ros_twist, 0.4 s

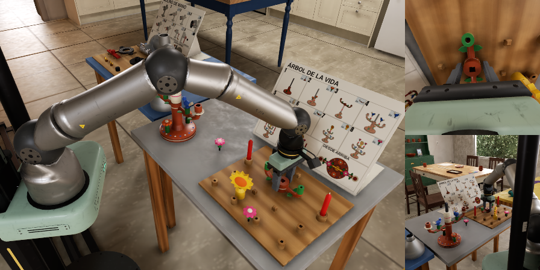R 690 -26 836, 0 0 -100, -87 -50 0, 49. Base. Camera 372 -649 1514, 9 79 -60, 99 -12 -1

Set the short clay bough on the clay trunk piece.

twist: {linear: {x: 0.000, y: 0.000, z: -0.011}, angular: {x: 0.00, y: 0.00, z: 0.00}}
gripper: {position: 0.049}
cmd_vel: {linear: {x: 0.000, y: 0.000}, angular: {z: 0.000}}
